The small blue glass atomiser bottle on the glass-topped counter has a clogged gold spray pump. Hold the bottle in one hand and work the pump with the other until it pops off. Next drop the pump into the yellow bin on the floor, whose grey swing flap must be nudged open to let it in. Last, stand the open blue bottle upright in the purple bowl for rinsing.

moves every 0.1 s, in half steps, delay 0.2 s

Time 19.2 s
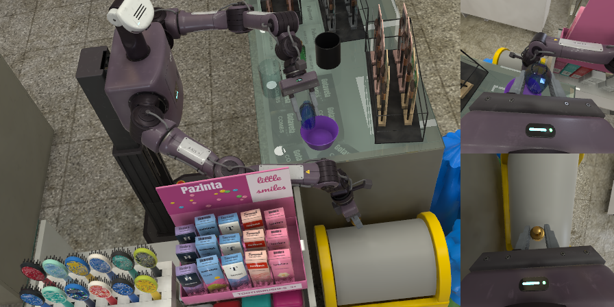C552 R530916475533592480515474405028e434833481 L498827520520564426403500474044e446813627

R489544505501506498500
R492540502
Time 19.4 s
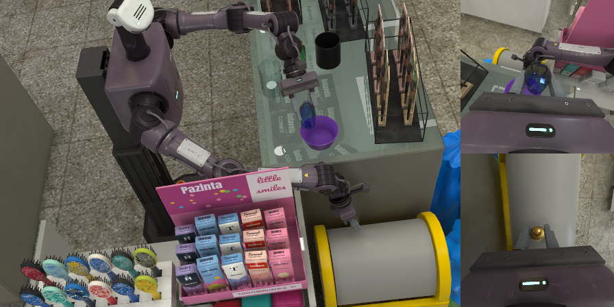C552 R529921475534592480511475404028e433836480 L498827520520564426403500474044e446813627

R497536503
R497534503
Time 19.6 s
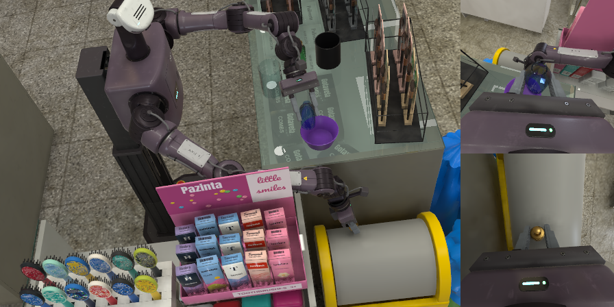C552 R528926475534592480509475404028e433838481 L498827520520564426403500474044e446813627

R494532500
R496522499
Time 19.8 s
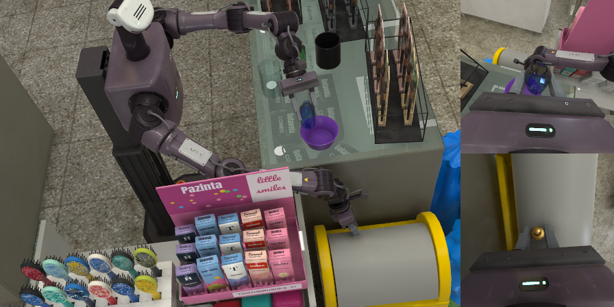C552 R529930476534592480509475404028e433840483 L498827520520564426403500474044e446813627

R494514502
R494504502
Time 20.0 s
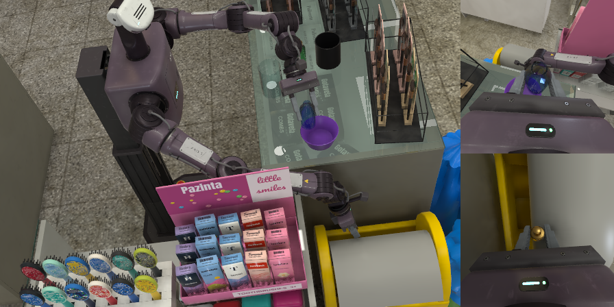C552 R528934475534592480509475404028e434841486 L498827520520564426403500474044e446813627

hold
hold
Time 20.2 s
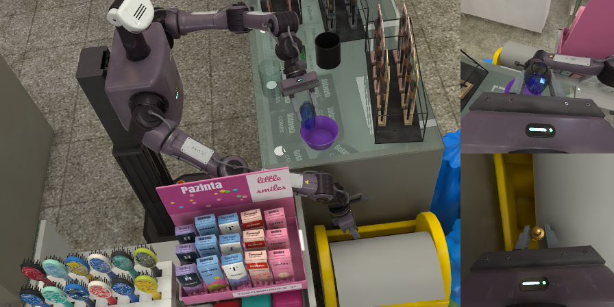C552 R528936475534592480509475404028e434842487 L498827520519564426403500474044e446813627

hold
hold
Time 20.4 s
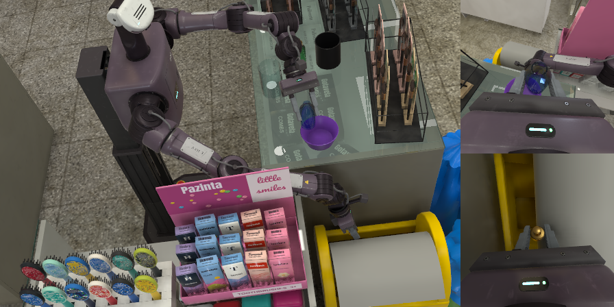C552 R528936475534592480509475404028e434842487 L498827520520564426403500474044e446813627

R496496501499500498510
R494496502499500498507
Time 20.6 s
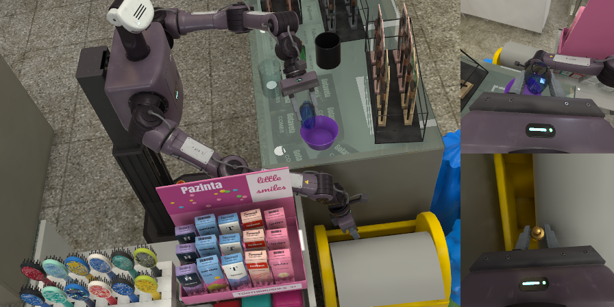C552 R528936475534592480509475404028e434842487 L498827520520564426403500474044e446813627

R494498500500500500500
hold
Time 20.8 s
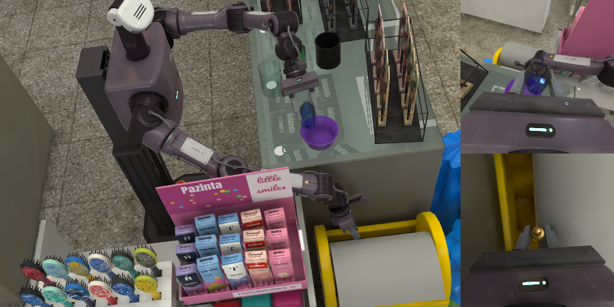C552 R529936475534592480509475404028e434842487 L498827520520564426403500474044e446813627

R496494499
R496488499
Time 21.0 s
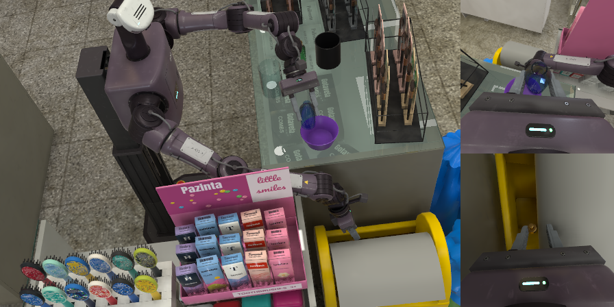C552 R528936476534592480509475404038e434842487 L498827520520564426403500474044e446813627

R497478497 L497498503
R501464498 L500502508500502500500
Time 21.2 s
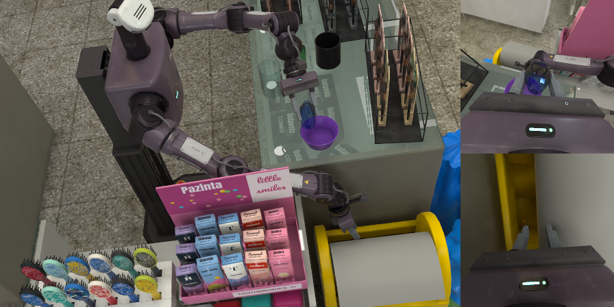C552 R528936476534592480509476403035e434842487 L498827520520564426403500474044e446813627

R504452499 L504510513
R506442500 L511520524500504500500
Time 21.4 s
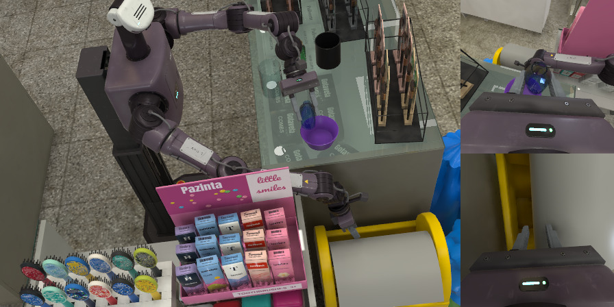C552 R529933476534592480509476403035e434842486 L498827520519564426403500475044e446813627

R510434499 L518526530499506498500
R512428505 L518530532499508498500
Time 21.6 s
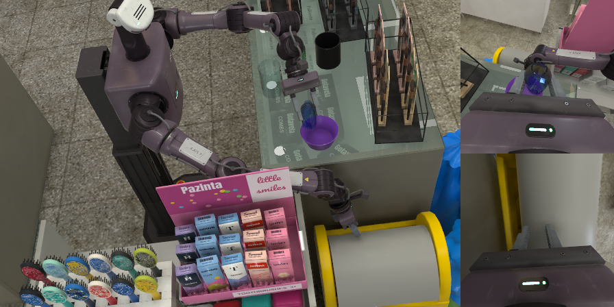C552 R529928475534592480509475404035e434840484 L499829522518564426403500476044e446814628

R512424505500500500535 L518530532500506500500
R511422503 L514522525500504500500
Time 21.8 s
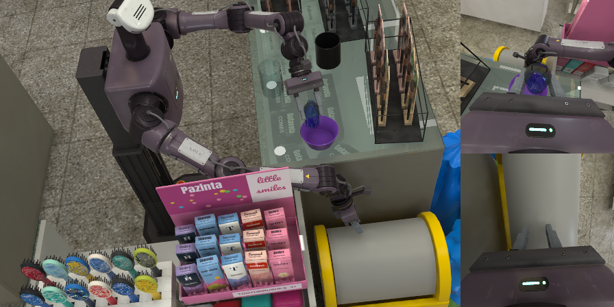C552 R531921475534592480509475404035e434837483 L502832525517564425402500478044e446815629

R509426503 L507512515
R505442503 L502504508500502500500
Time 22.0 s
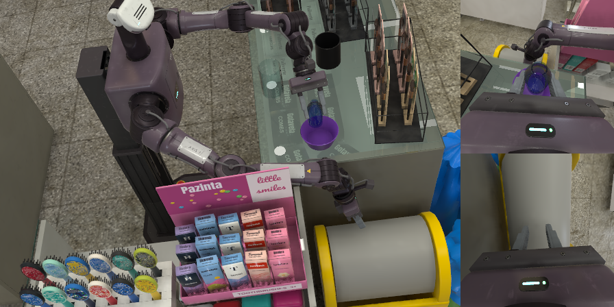C552 R533913475534592480509475404035e435833482 L504836528515564425402500480044e446816631

R501462502
R499480502
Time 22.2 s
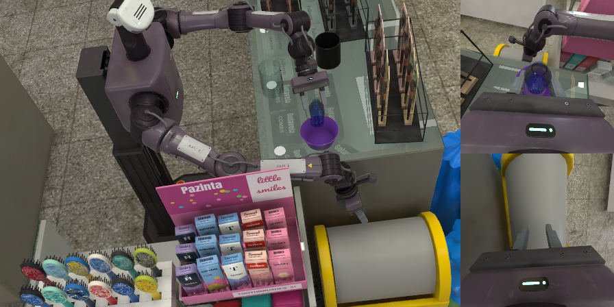C552 R535905475534592480509475404035e436830482 L505837529515564425402500481044e446817632

L495498504
hold
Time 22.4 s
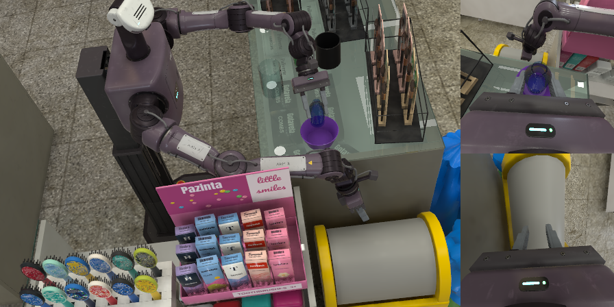C552 R535902475534592480509475404035e437828482 L505837529514564425402500482044e446816631

hold
hold
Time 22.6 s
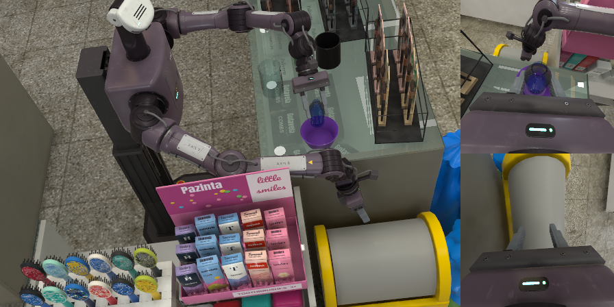C552 R535902475534592480509475404058e437828482 L505837529514565425402500482044e446816632

hold
hold
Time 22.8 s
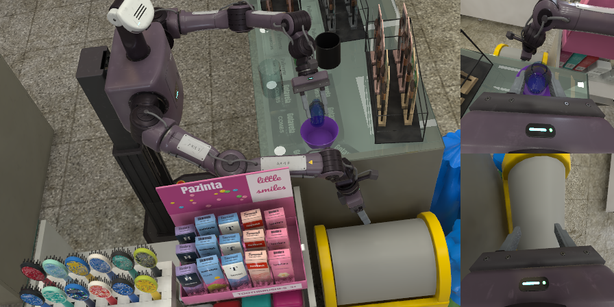C552 R535902475534592480509475404070e437828482 L505837529514565425402500482044e446816632

hold
R494498500 L497498503
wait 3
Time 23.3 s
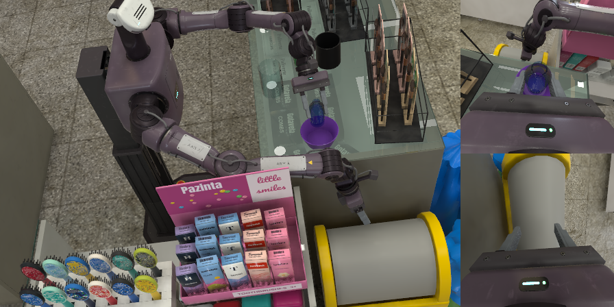C552 R535902475534592480509475404070e437828482 L505837529514565425402500482044e446816632

L497508497
L499520490
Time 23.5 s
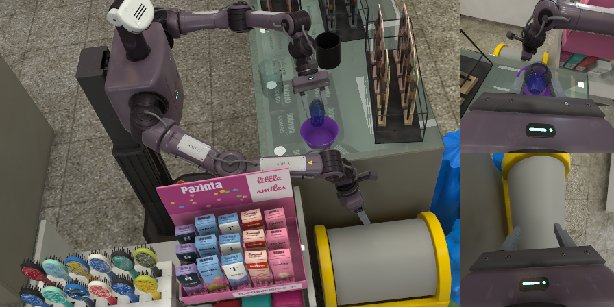C552 R535902475534592480509475404070e437828482 L505837529514565425402500482044e446816632

L500536485
L500546485
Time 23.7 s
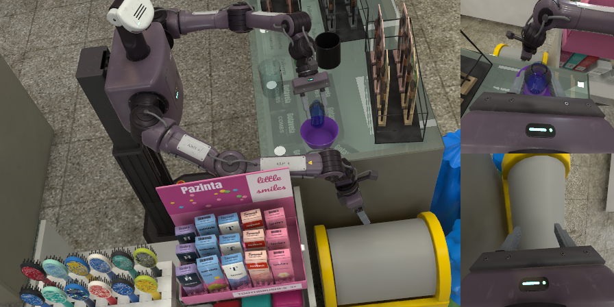C552 R535902475534592480509475404070e437828482 L505838529514565425402500482044e446817631

L498548492
L498546501
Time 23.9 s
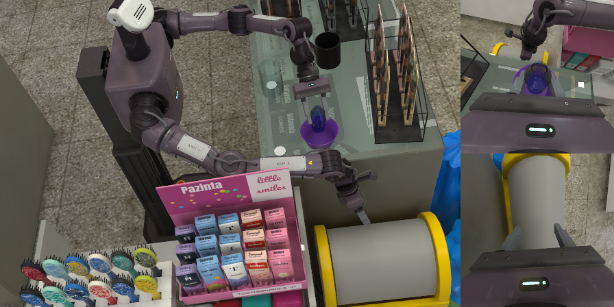C552 R535902475534592480509475404070e437828482 L506843527514565425402500482044e446818630

L497540503
L497530503
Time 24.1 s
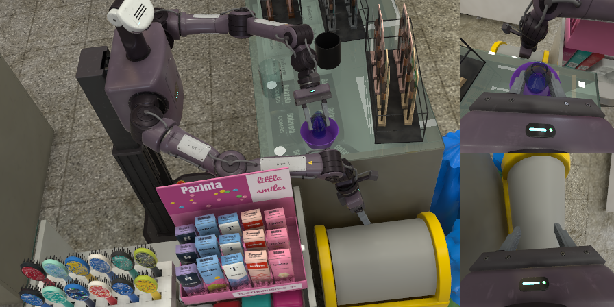C552 R535902475534592480509475404070e437828482 L506849526514565425402500482044e446821630

L497518503
L497510503
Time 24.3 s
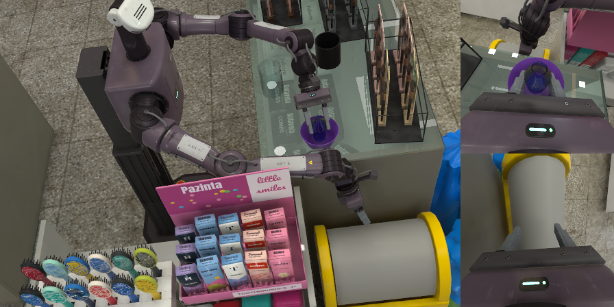C552 R535902475534592480509475404070e437828482 L506853526514564425402500482044e446824630

hold
hold
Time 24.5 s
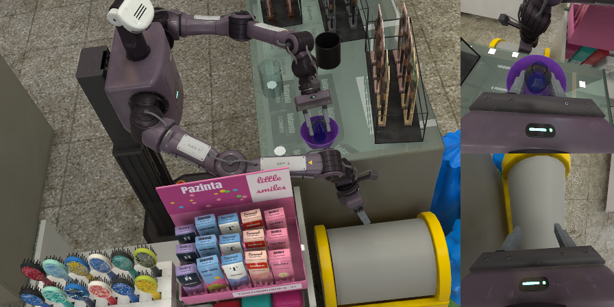C552 R535902475534592480509475404070e437828482 L506855526514564425402500482044e445825630

L497502503500500500510
L497502503500500500508
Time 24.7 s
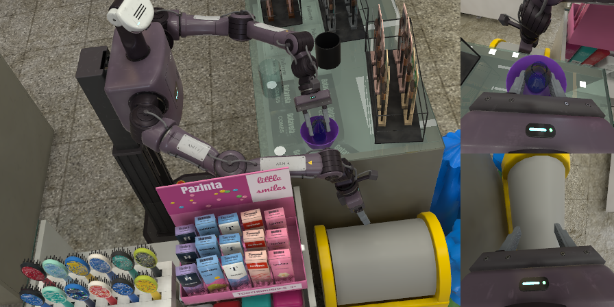C552 R535902475534592480509475404070e437828482 L506855526514564425402501482044e445825631

hold
hold
L495496504
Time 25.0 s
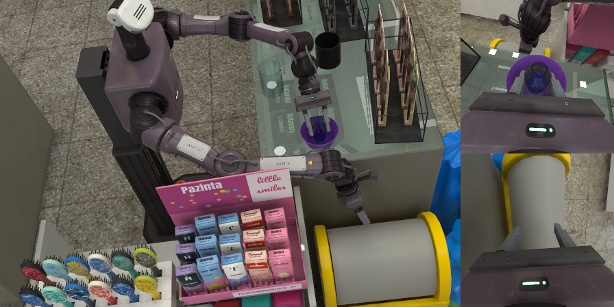C552 R535902475534592480509475404070e437828482 L506855526514564425402501482047e445825631

L493490511
L492480523
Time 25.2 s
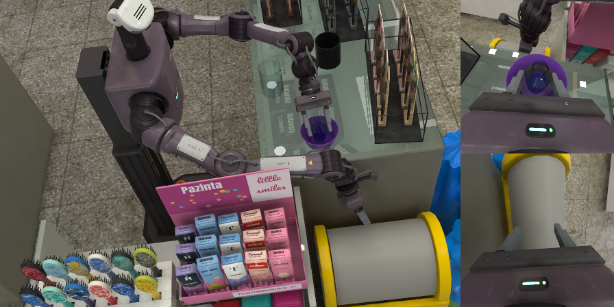C552 R535902475534592480509475404070e437828482 L506855526514564425402501482054e445826631

L490470535
L489460541
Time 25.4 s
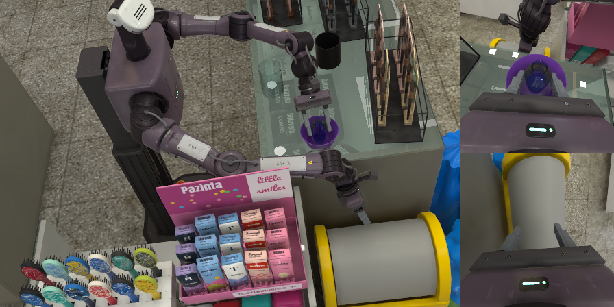C552 R535902475534592480509475404070e437828482 L506855526514564425402501482052e445826631

L488448543
L489436541500500500518
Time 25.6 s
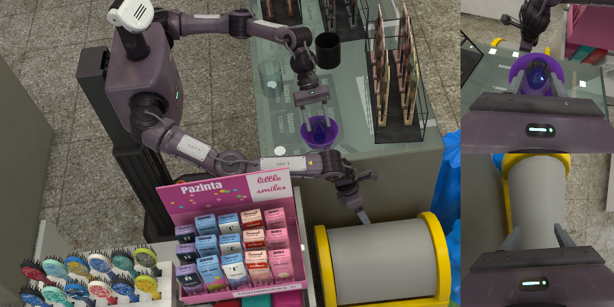C552 R535902475534592480509475404070e437828482 L505852530514564425402501482052e445825635

L490426536
L490432528e504450513
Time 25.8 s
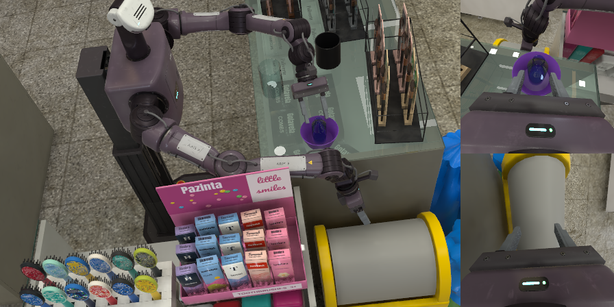C552 R535902475534592480509475404070e437828482 L504846535515564425402501482052e445823638

L493450517e500448515
L495470510e502464508
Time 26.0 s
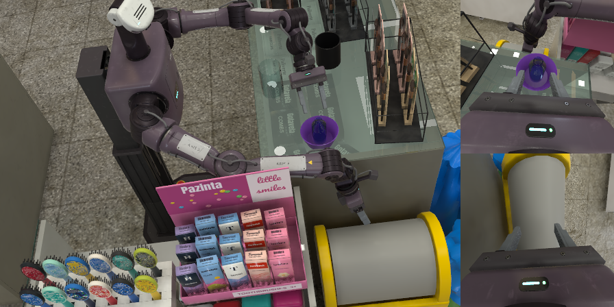C552 R535902475534592480509475404070e437828482 L504838538515564425402501482052e445820641

hold
hold
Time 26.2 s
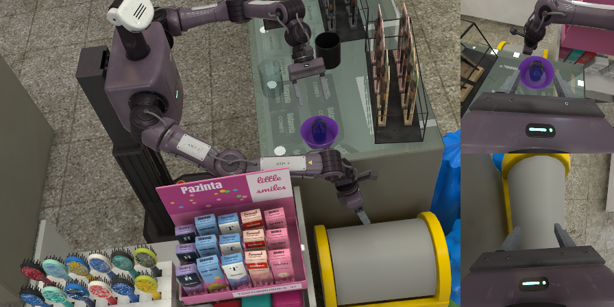C552 R535902475534592480509475404070e437828482 L503832540514564425402501482070e446814643

hold
hold
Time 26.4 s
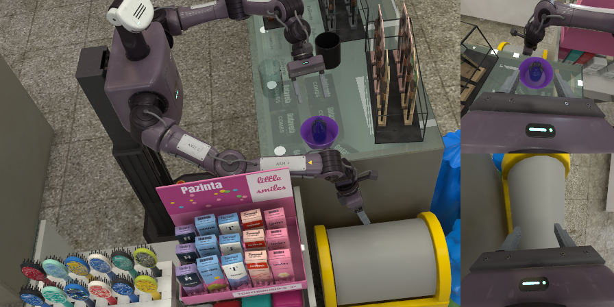C552 R535902475534592480509475404070e437828482 L503831541514564425402501482070e445812644

hold
hold
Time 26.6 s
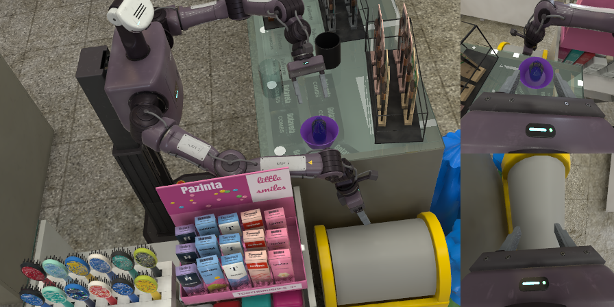C552 R535902475534592480509475404070e437828482 L503831541514564425402500482070e445813644

hold
L497498503
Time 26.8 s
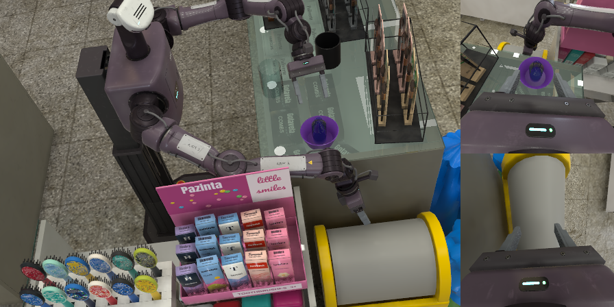C552 R535902475534592480509475404070e437828482 L503831541514564425402501482070e445813644

hold
hold
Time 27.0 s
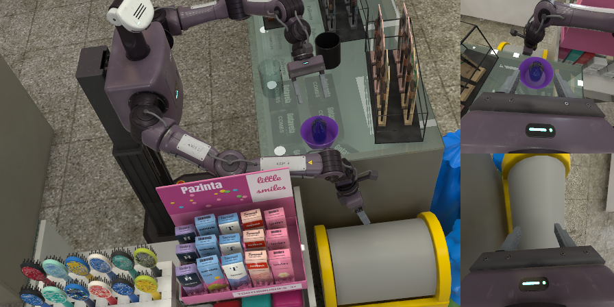C552 R535902475534592480509475404070e437828482 L503831541514564425402501482070e445813644

hold
hold
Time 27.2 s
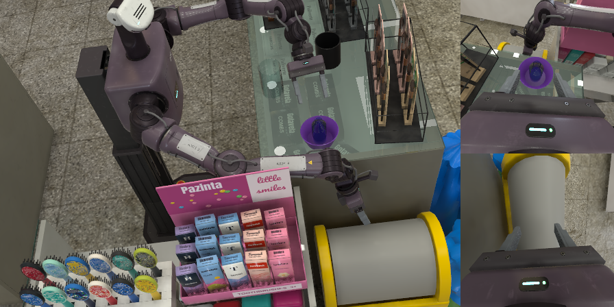C552 R535902475534592480509475404070e437828482 L503831541514564425402501482070e445813644

done
